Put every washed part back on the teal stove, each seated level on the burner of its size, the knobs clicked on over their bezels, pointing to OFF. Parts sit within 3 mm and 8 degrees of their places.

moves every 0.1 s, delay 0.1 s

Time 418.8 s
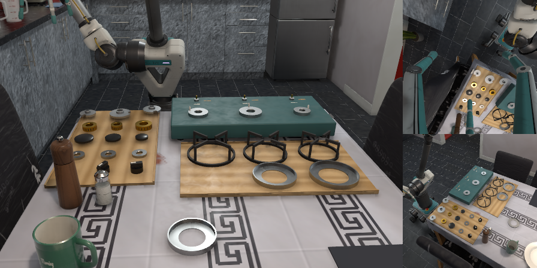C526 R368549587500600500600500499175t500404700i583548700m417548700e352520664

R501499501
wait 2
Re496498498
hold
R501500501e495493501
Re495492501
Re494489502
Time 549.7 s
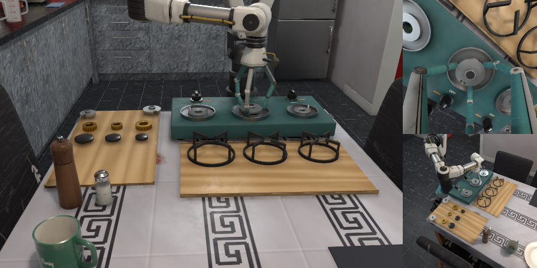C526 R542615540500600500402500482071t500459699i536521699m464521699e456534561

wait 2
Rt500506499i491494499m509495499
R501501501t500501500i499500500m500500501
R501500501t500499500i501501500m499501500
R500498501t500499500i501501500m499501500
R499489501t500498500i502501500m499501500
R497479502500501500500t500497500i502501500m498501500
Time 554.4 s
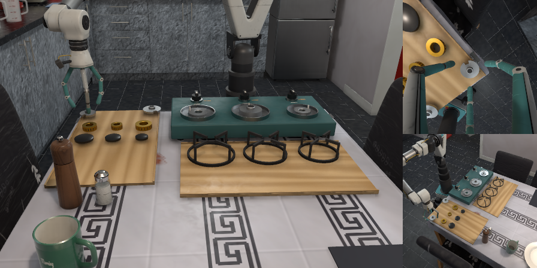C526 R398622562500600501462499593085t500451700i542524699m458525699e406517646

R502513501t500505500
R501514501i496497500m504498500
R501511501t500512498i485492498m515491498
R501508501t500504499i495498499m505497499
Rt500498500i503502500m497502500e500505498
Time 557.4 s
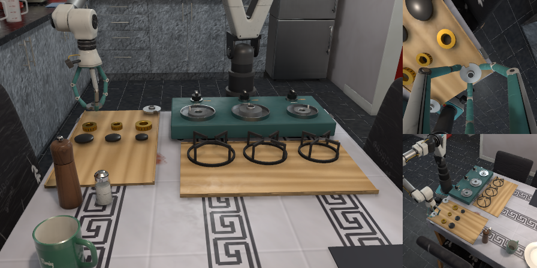C526 R408620561499600500452500588051t500470699i529517699m472516699e406517646

R571481493500476499500e500502482
R572484493500476499500e500503477
R572486493500476499500e501505472
R572487493500476500500
R572488493501476500500
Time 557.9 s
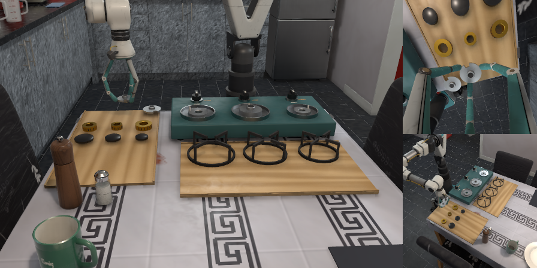C526 R437613558500600500425500566051t500470699i529517699m472516699e406518639

R572489493501476500500
R572490494500475499500
R572491494500475499500
R572491494500476499500
R573492493500476499500
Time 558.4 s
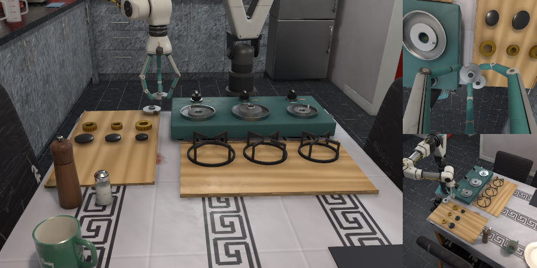C526 R468608555499600500406500534051t500470699i529517699m472516699e409521620

R573492494500476499500
R573493494500475500500e530508438
R572493494500475500500
R572494493499475500500
R572495494500476500500
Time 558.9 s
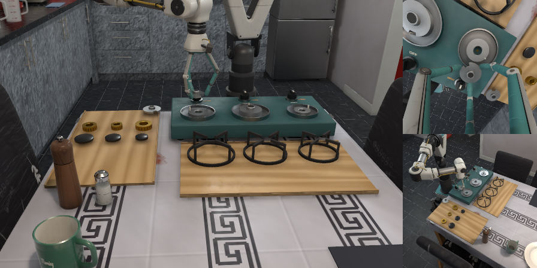C526 R500606552500600500400500498051t500470699i529517699m472516699e422525592

R573495494500476499500
R573495494500476499500e555503448
R572496493499476499500e558503453
R572497493499475499500i481491495e561502457
R572498494499475499500
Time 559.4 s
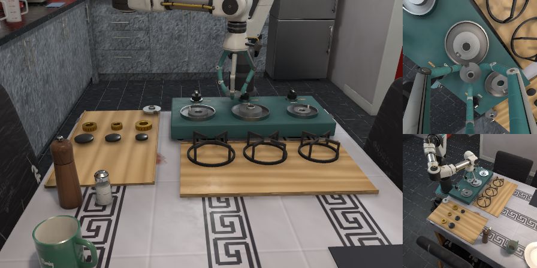C526 R531604548500600500407500463051t500470699i529517699m472516699e445528567

R573498494499475499500
R573499494499476500500
R573500494499476500500
R570503494500476500500
R566505495500477499500
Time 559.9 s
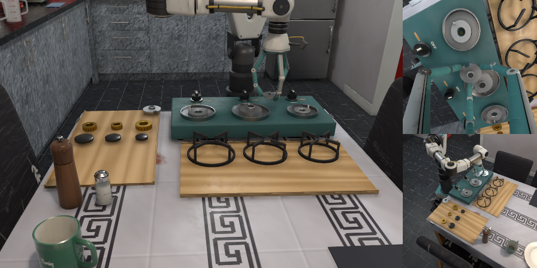C526 R562604545500600500427500431051t500470699i528517699m472516699e474529552

R556508496499481499500
R542510497499486499500
R526509498499491499500
R513505500
hold
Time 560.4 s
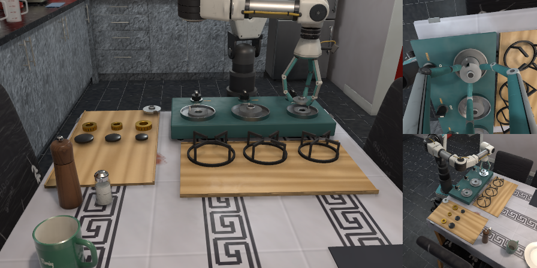C526 R584608543500600500448500415051t500470699i528517699m472516699e496532548

hold
Rt500511498i482489495m518491495
hold
hold
hold
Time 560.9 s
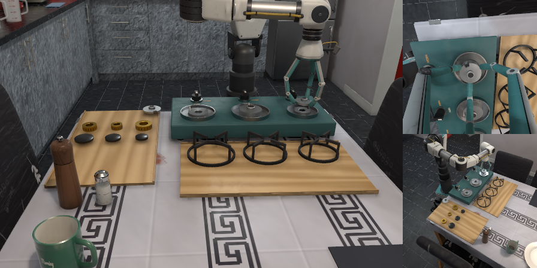C526 R586609543501600500449500414051t500470699i529517699m472516699e496532548

R500499501
R499500502
hold
R500499502
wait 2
R501502501
R501506502i481491495
R501511502
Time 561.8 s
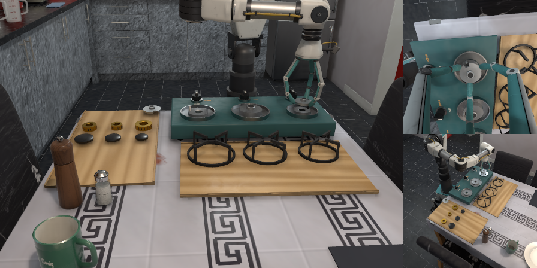C526 R585609543501600500449500414051t500470699i529517699m472516699e496532548

R501514502
R501514502
R501511501
R501506501
hold
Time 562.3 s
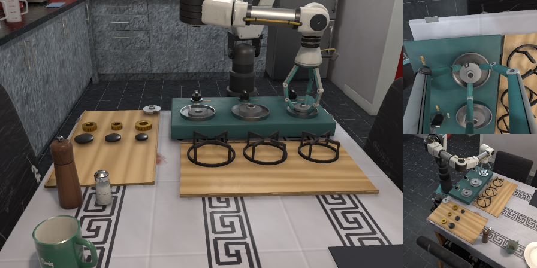C526 R585615543500600500449500414051t500470699i528517699m472516699e497535549

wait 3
R500501501t500509498i486492496m513493496
Rt500503499i495497499m505498499
R500500501t500499500i501500500m499500500
R500498501t500499500i501501500m499501500
R498489502t500498500i501501500m499501500
R494477503500501501500t500498500i502501500m498501500
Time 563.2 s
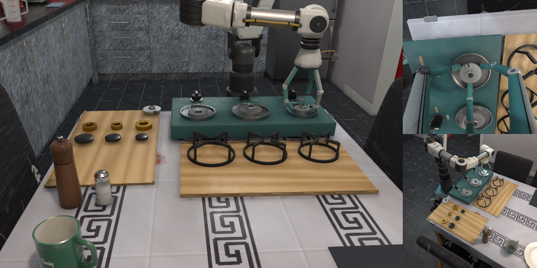C526 R585615543501600500449500414054t500468699i530518699m471517699e497536549

R479466506500503500500t500494500i505503500m495502500
R462462510500506500500t500492500i506503500m494503500
R443466514500508500500i504502500
R432472517500510501500t500496501e431485515
R425480519501510501500e425488522
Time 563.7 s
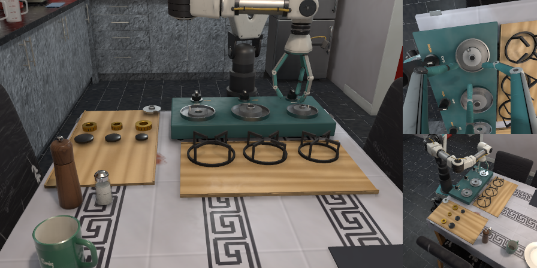C526 R574604546501600499444500417069t500460699i536521699m465520699e485530550

R423486520501511501500e425490528
R422491520501511501500
R422494520501511501500
R421497520501511501500
R421500520501511501500
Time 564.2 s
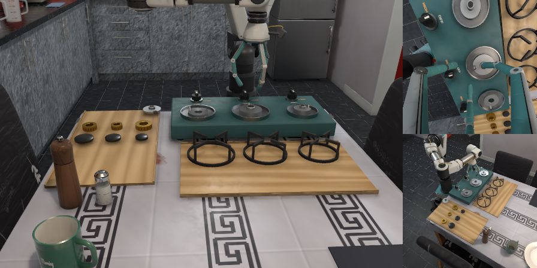C526 R540598553501600499432500427070t500458700i536521699m464520699e452526562

R422503520500511501500
R422505520500511501500
R422508520500511501500
R422510520501511501500
R423513519501511501500
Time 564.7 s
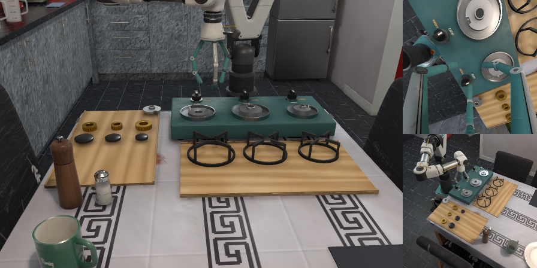C526 R506599561501600499420500439070t500458700i536521699m464520699e422525591

R423516519500511501500
R424520519500511501500e475489586
R426524519500510501500
R433530517500509500500
R442535515500508500500
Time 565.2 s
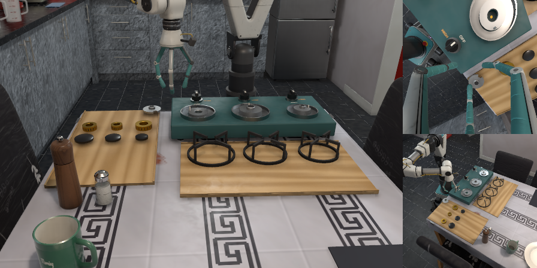C526 R472607569500600500412500453070t500458700i536521699m464520699e408520628

R458535511500506501500
R475531507e499498513
R489520504e500503504
Re500502502
R500502501
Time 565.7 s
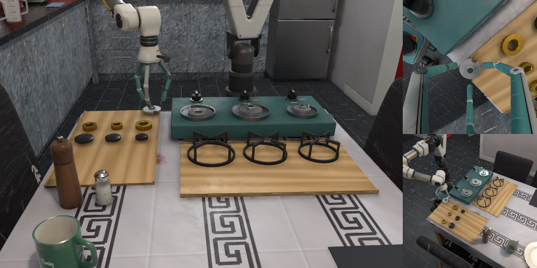C526 R455621573500600500408500460070t500458700i536521699m464520699e406518641

hold
hold
hold
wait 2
R502498501
hold
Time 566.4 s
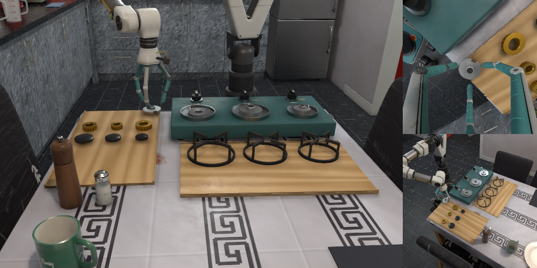C526 R455622573499600500408500460070t500458700i536521699m464520699e406518640

hold
hold
R501504500t500497500i503501501m497502501
R501510500t500496500i504502501m496503501
R501514501
R500514501i502501500m498501500
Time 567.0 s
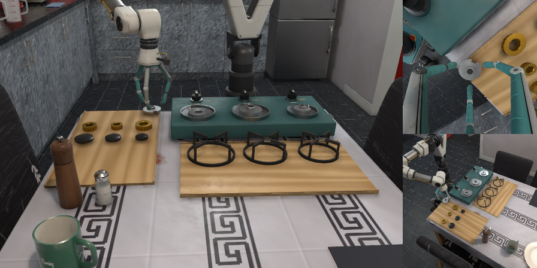C526 R455624573499600500408499460075t500456700i538522700m462522700e406518639

R500511501
R500507501
R501504501
hold
hold
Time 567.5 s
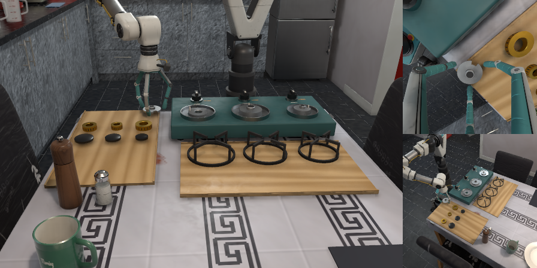C526 R455628573499600500408500460079t500454700i540523700m460523700e407518637

hold
Rt500503500i497499500m503498500
Rt500505500i495497500m504497500
Rt500505500m504497500
Rt500505500i495497500m505497500
Rt500505500i495497500m505498500
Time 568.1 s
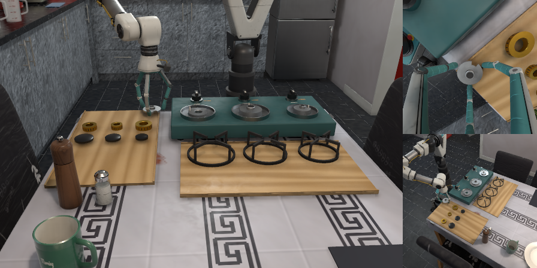C526 R455629573499600500408500460069t500459700i535520700m464520700e407518637

Rt500506500i495497500m505498500
Rt500501500i499500500m501500500
Rt500505498i493496498m508495498
Rt500511497i486492496m514491496
Rt500515497i480489495m519488495
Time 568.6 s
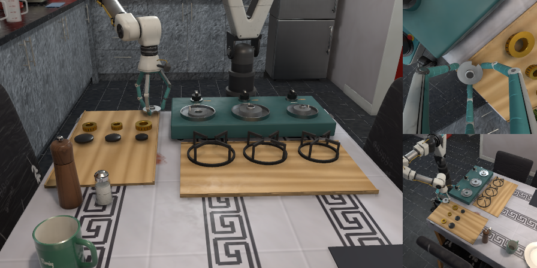C526 R455629573499600500408500460062t500463699i532519700m467519700e407518637

R501497501
R501488501500501500500i482489496m519490496
R502478500500502500500
R506467497499509500500
R511460493500517500500e499502504
R518460487500528500500e500506492
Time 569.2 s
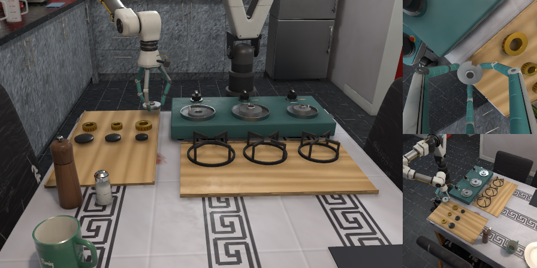C526 R455623572499600500407499463061t500464699i532518699m468519699e407518639

R524464482500536500500e501508480
R527472479500542500500
R529477478500544500500
R529482478500545500500i481490496m518488496
R529486478500546500500
